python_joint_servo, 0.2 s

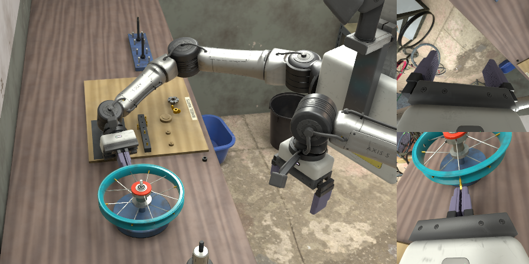R joints 79 64 -92 78 -21 56 -91, 590 -355 909, 27 88 -38, 96 -29 0, 2. L joints 122 32 -98 94 118 -97 62, 500 136 1140, 0 0 -100, 0 -100 0, 94. Torso joints 226. Base. Camera 1157 561 1830, -54 -60 -60, -77 64 5
right.servo_j([1.387, 1.117, -1.614, 1.366, -0.366, 0.981, -1.583])
right.gripper.move(0.002)
left.servo_j([2.132, 0.559, -1.713, 1.646, 2.056, -1.696, 1.084])
left.gripper.move(0.094)
torso.move(0.226)
base.move(0.000, 0.000, 0.000)

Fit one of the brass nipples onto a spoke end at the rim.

right.servo_j([1.390, 1.116, -1.613, 1.368, -0.368, 0.979, -1.577])
right.gripper.move(0.000)
